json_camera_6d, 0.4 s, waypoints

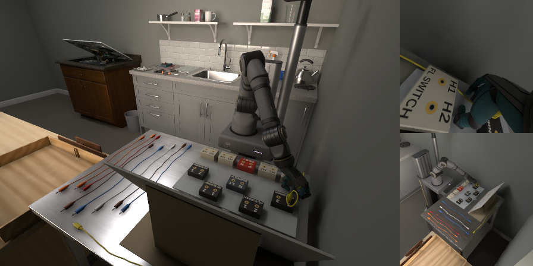R 321 212 684, -2 87 49, 64 39 -67, 15, tips 14 20 91, 14 59 92, 5 37 63. Base. Camera 621, 1 -87 -49
{"arm": {"position": [0.321, 0.212, 0.684], "rotation": [0.771, -0.301, 0.561, 0.636, 0.386, -0.668], "gripper": 0.015, "thumb": [0.014, 0.020, 0.091], "index": [0.014, 0.059, 0.092], "middle": [0.005, 0.037, 0.063]}, "base": [0.000, 0.000, 0.000]}

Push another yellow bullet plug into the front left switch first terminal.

{"arm": {"position": [0.321, 0.214, 0.684], "rotation": [0.772, -0.300, 0.561, 0.636, 0.385, -0.669], "gripper": 0.008, "thumb": [0.014, 0.025, 0.091], "index": [0.014, 0.054, 0.092], "middle": [0.005, 0.037, 0.063]}, "base": [0.000, 0.000, 0.000]}
